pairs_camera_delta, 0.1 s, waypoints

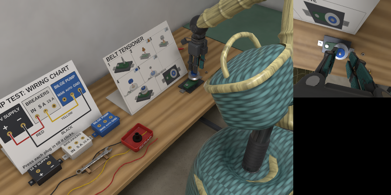R 246 -156 1485, 5 72 69, 72 -50 47, 36. Base. Camera 1874, -6 -73 -69

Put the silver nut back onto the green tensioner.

position x=+54 y=-32 z=+19 rotation rx=-0.9 ry=-10.9 rz=-10.1 | base forward=+0 left=+0 turn_left=+0.0
